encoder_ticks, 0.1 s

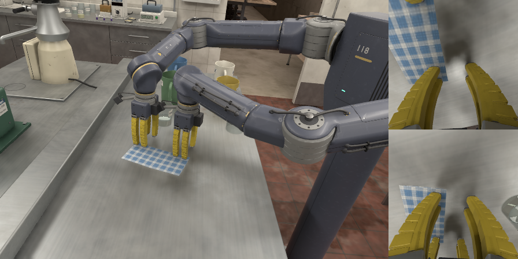R joints 79 55 -91 92 -125 96 60, 604 -399 15, 0 1 -100, -79 -62 -1, 51. L joints 72 -21 -83 60 -148 114 171, 515 -286 15, 0 0 -100, -78 -62 0, 51. Camera 909 320 542, -49 -70 -53, -84 53 9
2951,2675,1015,3098,622,3145,2733,51,2872,1804,1102,2727,359,3343,3991,51

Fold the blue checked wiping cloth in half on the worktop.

2943,2673,1015,3094,621,3139,2735,50,2864,1803,1100,2725,356,3336,3993,50
